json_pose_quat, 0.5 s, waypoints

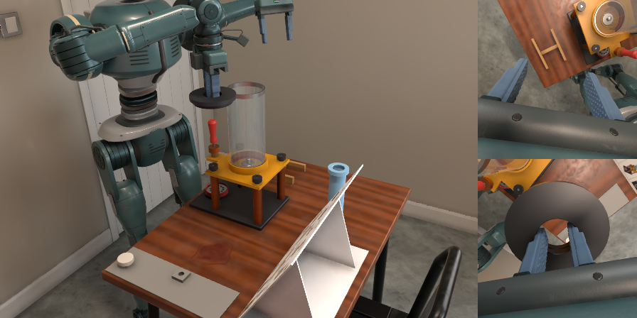R 456 -62 434, 0 0 -100, 95 -31 0, 27. L 332 314 490, 24 -10 -97, -39 -92 0, 73. Base. Camera 1273 -725 818, -65 59 -47, 69 73 -4
{"right": {"position": [0.456, -0.062, 0.434], "rotation": [0.001, -0.810, -0.587, -0.001], "gripper": 0.027}, "left": {"position": [0.332, 0.314, 0.490], "rotation": [0.026, 0.972, -0.195, 0.130], "gripper": 0.073}, "base": [0.000, 0.000, 0.000]}

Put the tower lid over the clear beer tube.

{"right": {"position": [0.421, 0.064, 0.445], "rotation": [0.002, -0.768, -0.641, 0.000], "gripper": 0.034}, "left": {"position": [0.333, 0.314, 0.490], "rotation": [0.028, 0.971, -0.197, 0.133]}}
